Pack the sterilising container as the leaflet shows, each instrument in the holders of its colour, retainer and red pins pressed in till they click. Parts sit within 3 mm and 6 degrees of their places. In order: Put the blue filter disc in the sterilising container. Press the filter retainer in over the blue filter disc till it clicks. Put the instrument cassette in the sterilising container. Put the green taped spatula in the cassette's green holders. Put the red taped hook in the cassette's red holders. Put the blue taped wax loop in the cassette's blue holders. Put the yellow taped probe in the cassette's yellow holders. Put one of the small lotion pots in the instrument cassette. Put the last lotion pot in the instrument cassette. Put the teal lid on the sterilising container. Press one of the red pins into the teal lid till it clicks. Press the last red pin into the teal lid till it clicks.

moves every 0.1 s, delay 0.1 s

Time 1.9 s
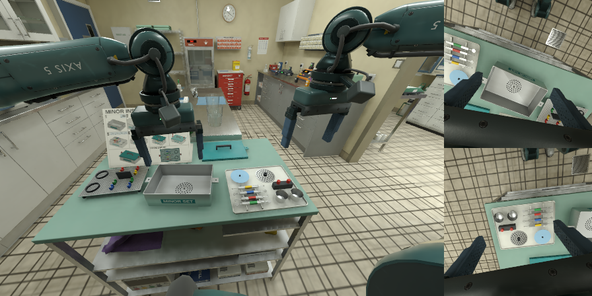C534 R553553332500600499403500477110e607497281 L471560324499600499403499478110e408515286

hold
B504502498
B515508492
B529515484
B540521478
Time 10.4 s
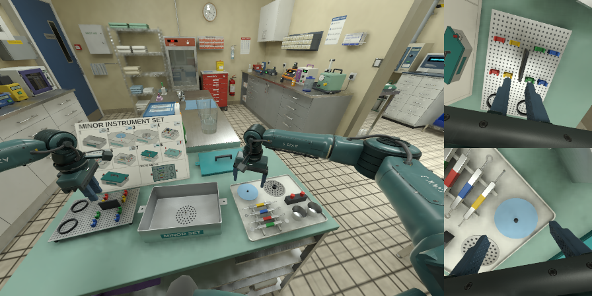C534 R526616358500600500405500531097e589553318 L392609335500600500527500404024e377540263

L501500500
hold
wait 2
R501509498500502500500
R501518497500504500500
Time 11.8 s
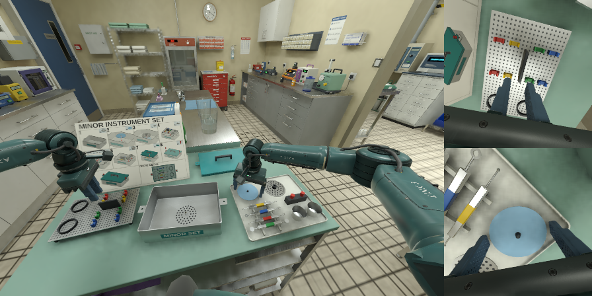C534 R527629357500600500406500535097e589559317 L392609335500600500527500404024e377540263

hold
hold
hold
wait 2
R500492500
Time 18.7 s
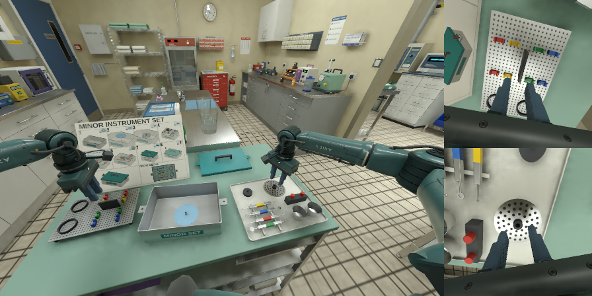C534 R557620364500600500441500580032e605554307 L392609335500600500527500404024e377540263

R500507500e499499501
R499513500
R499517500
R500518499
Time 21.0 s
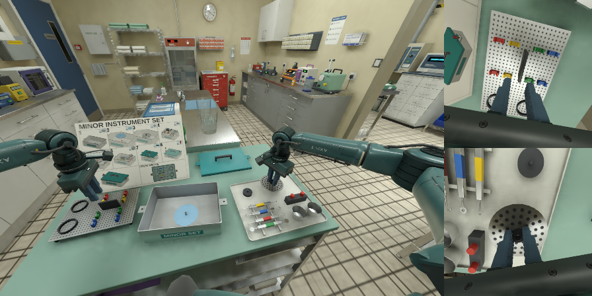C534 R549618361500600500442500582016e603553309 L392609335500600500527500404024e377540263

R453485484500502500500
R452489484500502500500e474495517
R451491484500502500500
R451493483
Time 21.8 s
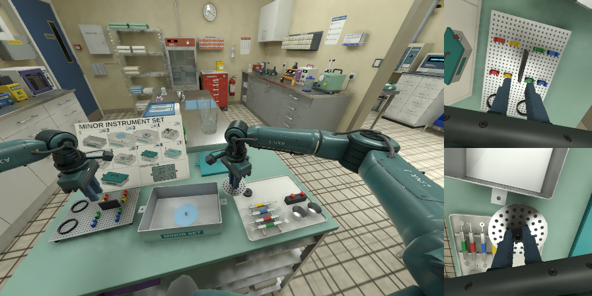C534 R508608347500600500447500585016e579551323 L392609335500600500527500404024e377540263

R450500484
R451502484500502501500
R452507483
R453514484500502500500
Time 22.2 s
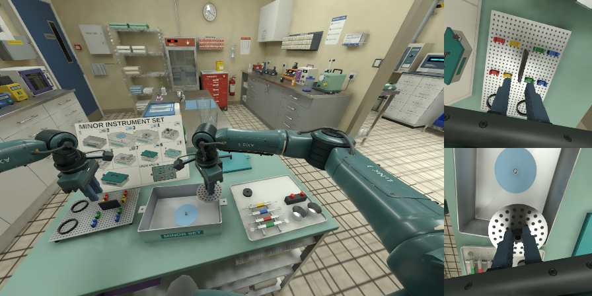C534 R486608339501600500450500586016e560552326 L392609335500600500527500404024e377540263

R459524486
R468532489500501500500
R481531494500501501500
R493525498
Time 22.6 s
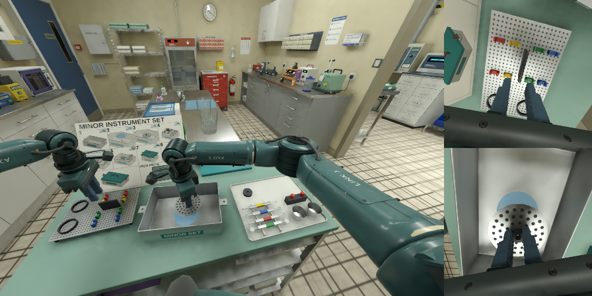C534 R468617333501600500452501587016e543557325 L392609335500600500527500404024e377540263

R499514500
hold
R500500500
hold
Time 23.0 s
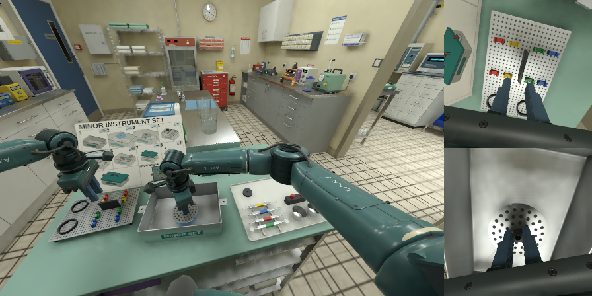C534 R466624332500600500452500588016e541561324 L392609335500600500527500404024e377540263

hold
R500501499
R500503499501500500500
R500506499
R501508500
R500509500
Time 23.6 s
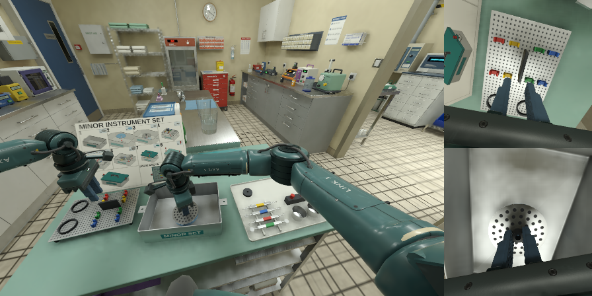C534 R466626332500600501452500588016e541562324 L392609335500600500527500404024e377540263

R500508500
R500506500
R500504500
R500504500
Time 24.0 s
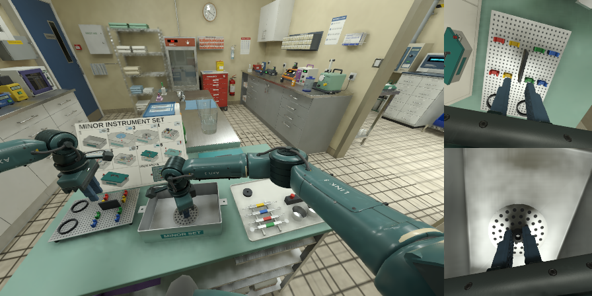C534 R466629332500600501452500588016e540563323 L392609335500600500527500404024e377540263

R500504500
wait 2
R500505500
R500507500
hold
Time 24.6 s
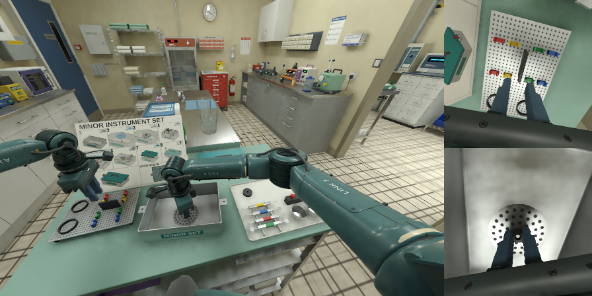C534 R466630332500600500452500588016e540563323 L392609335500600500527500404024e377540264

hold
R501508500
R501510500
hold
hold
R501511500
R501513500
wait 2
R501514500
R501515500
R501516500
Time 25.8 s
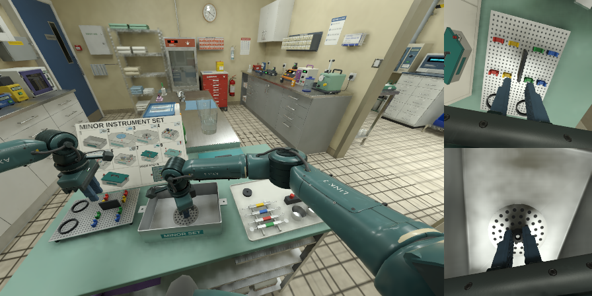C534 R466630333500600501452499588016e540564324 L392609335500600500527500404024e376540264

hold
hold
R501516500
R501517500
R501517500
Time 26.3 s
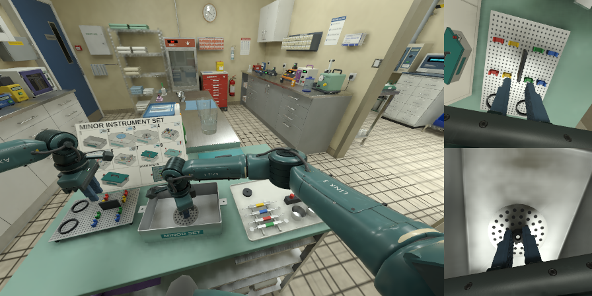C534 R466630333500600501452499588016e540564324 L392609335500600500527500404024e376540264

hold
hold
R500509500
R500503500500500500512
R500501500
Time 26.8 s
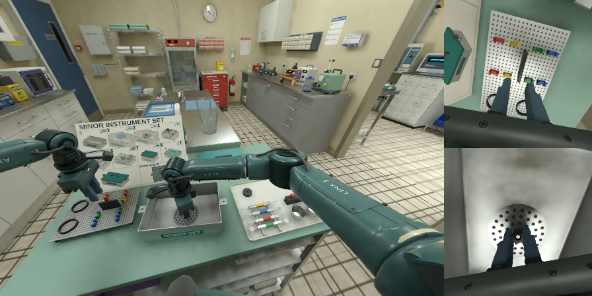C534 R466630332500600500452500588019e540563323 L392609335500600500527500404024e377540263

hold
hold
hold
hold
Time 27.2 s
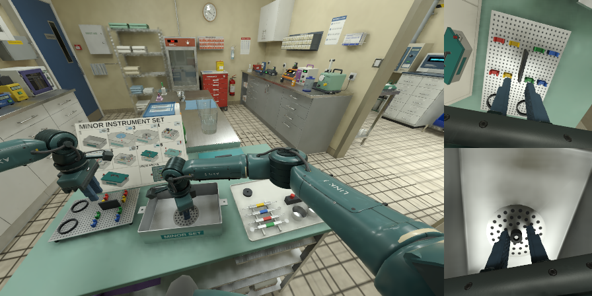C534 R466630332500600500452500588027e540563323 L392609335500600500527500404024e377540263

R501489500 L500510498
R502477499 L501520496
R510465499500502500500 L501525497
R521461497500504500500 L501526498e502507503
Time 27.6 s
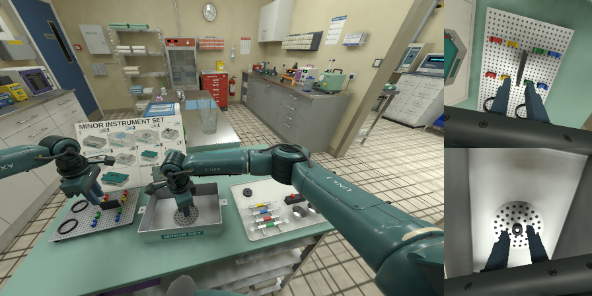C534 R468621332500600500453500588028e543559325 L392616334500600500527500404024e377543263

R534467495500505500500 L501523500
R544478493500505500487 L500518500501500500500
R549486493499505500500 L500510500
R551492492499505500500 L500503500500500500476
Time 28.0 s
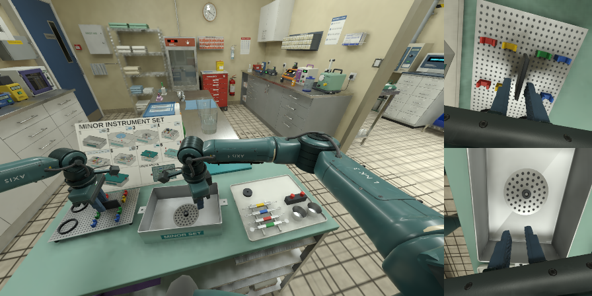C534 R486610329499600501460499591015e562554326 L392623334500600500527500404024e377545264

R552497492499505499500 L500500500
R553499492500504499500
R553500491500504499500
R552501491499505500500
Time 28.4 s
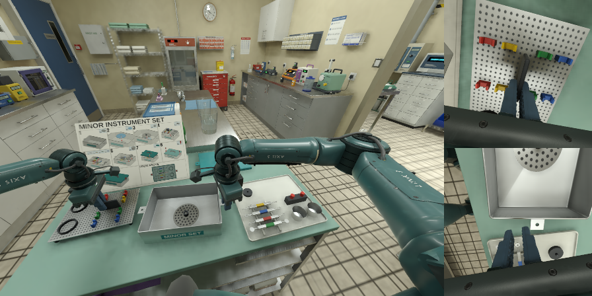C534 R506609326500600501465499594015e578553323 L392623334500600500526500404006e377545264

R552503492499505500500e548495475
R552506492500505499500
R550511492500505499500
R546517493499504500500
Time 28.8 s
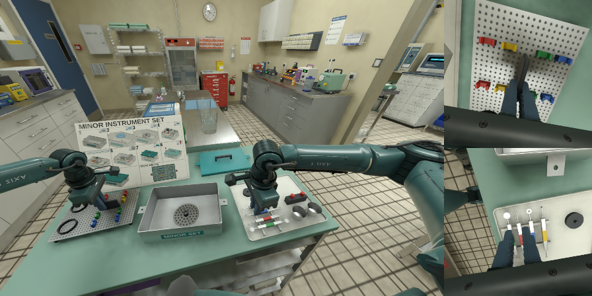C534 R532611322500600500473500596015e605552308 L392623334500600500526499404006e377545264

R531521495499503500500
R516521497500502499500
R505513499
hold
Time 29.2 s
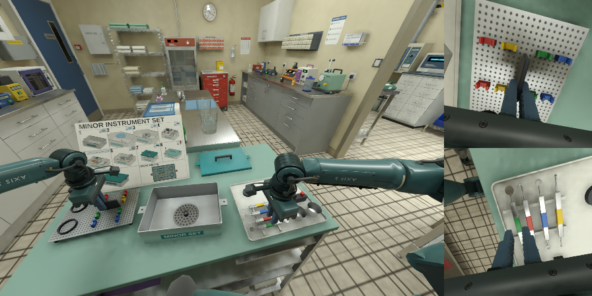C534 R540619320500600500476500597015e612553301 L392623334500600499526499404006e377545264

hold
R500500500
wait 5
L500489500
L503475500
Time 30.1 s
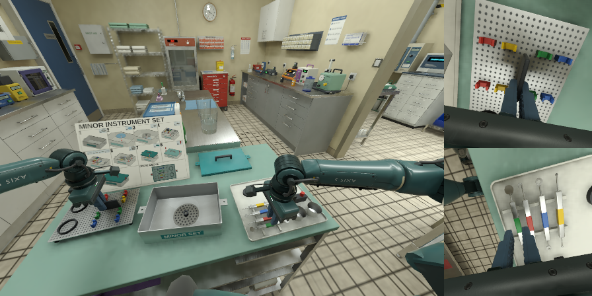C534 R540619320501600500476500597015e612554301 L392623334500600499526499404006e377545264

L512462500
L522457499
L527464499500498500500
L528475499500494500500
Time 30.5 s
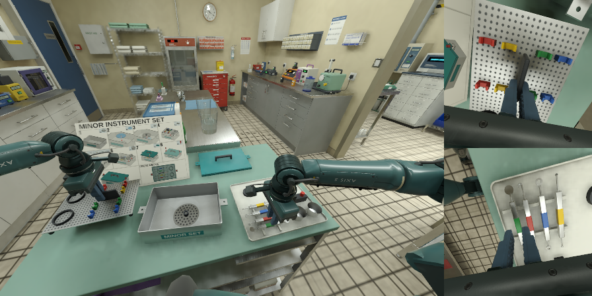C534 R540619320501600500476500597015e612554301 L399607334500600500527500404006e376540263

L524485499500485500500e505489506
L521491499500476500500
L520493499500472499500
L519494499500471499500
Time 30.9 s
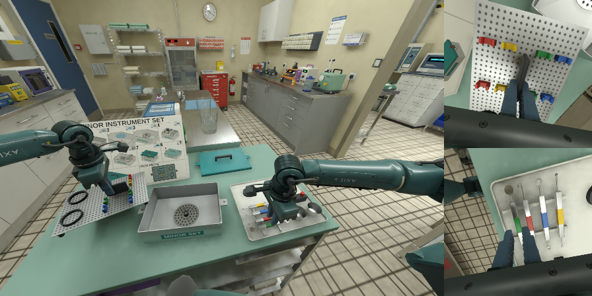C534 R540619320501600500476500597015e612554301 L409602333500600500552500415006e378535265

L519494500500472499500
L520494500500472500500
L520495499500471500500
L520496499500471500500e507494508
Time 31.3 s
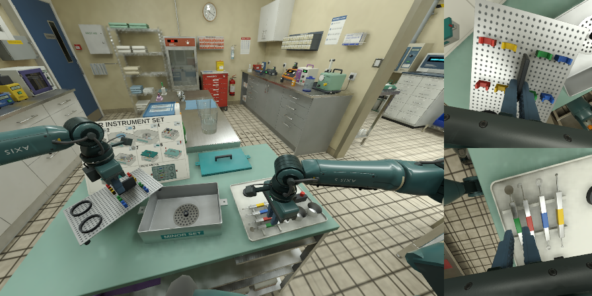C534 R540619320501600500476500597015e612554301 L419599333500600501586500450006e381533269

L519497499500472499500e507492507
L520498499500472499500
L520498499500471500500
L520497499500471500500
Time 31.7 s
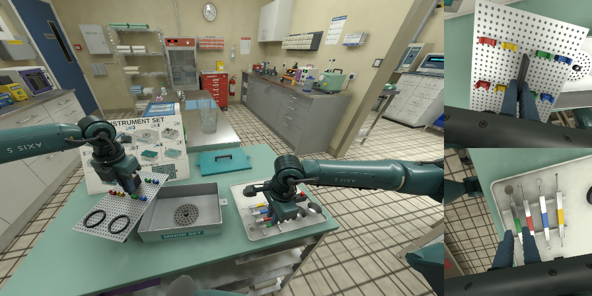C534 R540619320501600500476500597015e612554301 L426599333500600501599500486006e383531271

L520497499500471499500
L520497499500471499500
L519498499500472499500
L520498499500472499500
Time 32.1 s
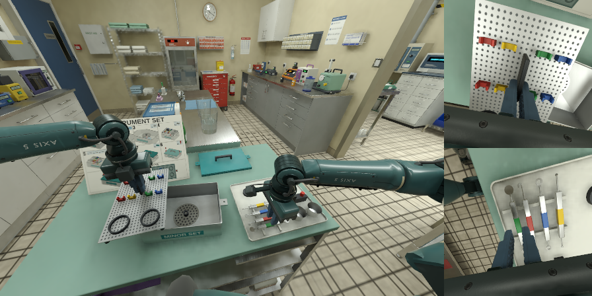C534 R540619320501600500476500597015e612554301 L436598332500600501594500535006e388529276

L520498500499471500500
L520498500499471500500
L520498499500471499500e511493508
L520498498500472499500e512492508
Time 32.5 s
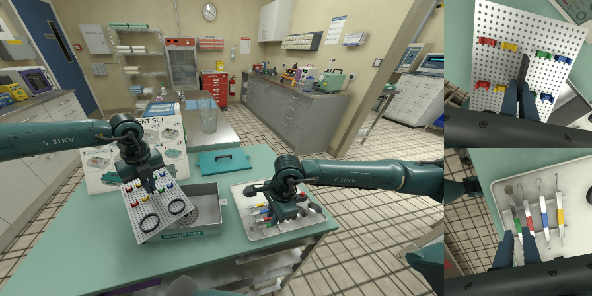C534 R540619320501600500476500597015e612554301 L445597332500600501570500572006e393527280

R500500500 L520499499500472499500e513494509
L520500499500471499500
L520500499500471499500
L520501499500471500500
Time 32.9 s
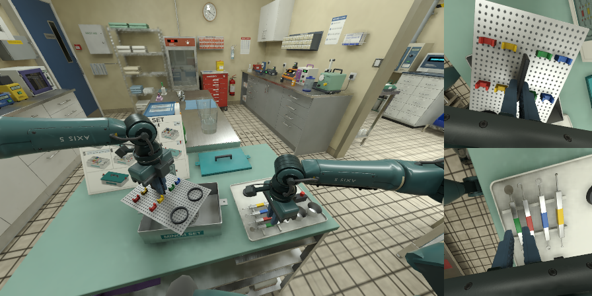C534 R540619320501600500476500597015e612554301 L453598332500600501533499594006e398525284

L519502499500471500500
L518504499500473499500
L514508500500479499500
L510512500499487499500
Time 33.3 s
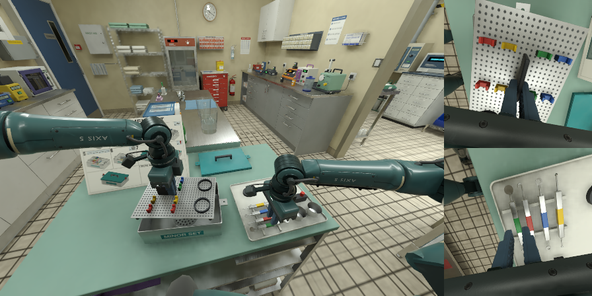C534 R540619320501600500476500597015e612554301 L460599332499600501497499600006e403524287

L505508500500494499500
hold
L500499499500500500500
hold
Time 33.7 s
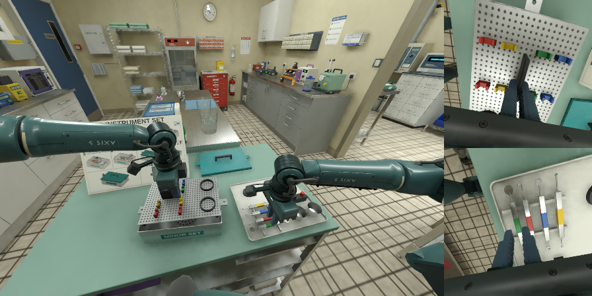C534 R540619320501600500476500597015e612554301 L462603332500600501488499599006e405526289

hold
L499500499499500501500
L499503498498500501500
L500511499
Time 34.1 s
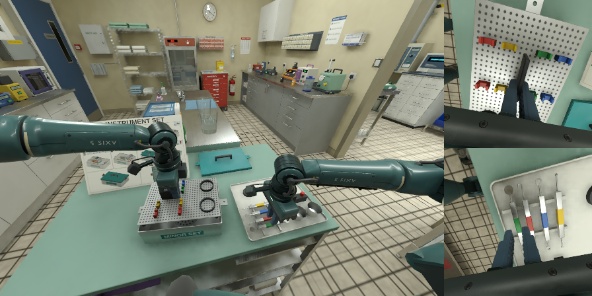C534 R540619320501600500476500597015e612554301 L462603331499600499488501599006e406526289

L500518500
L500523500
L500525500
L500526500
